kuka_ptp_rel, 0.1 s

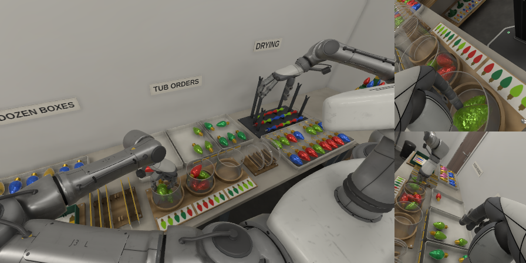R joints 82 100 -57 117 137 -60 -31, 518 -312 315, 7 16 -99, 38 91 17, 104, tips 9 -10 133, 25 112 135, 7 113 135, -11 113 131. L joints 72 81 -72 135 102 -62 -33, 461 249 77, 5 27 -96, 16 95 28, 24, tips 14 -24 134, 17 -79 135, 7 -49 68, -11 -47 60. Torso joints 590. Base. Camera 31 328 685, 69 -37 -62, -46 -89 2

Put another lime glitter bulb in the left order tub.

L: PTP_REL {A1 0.08, A2 0.07, A3 0.08, A4 -0.04, A5 0.19, A6 -0.09, A7 -0.09}
L: GRIP(26.3)
L: SET_middle({middle_x 0.0, middle_y 0.1, middle_z 1.2})
L: SET_ring({ring_x 0.0, ring_y -0.1, ring_z 1.6})
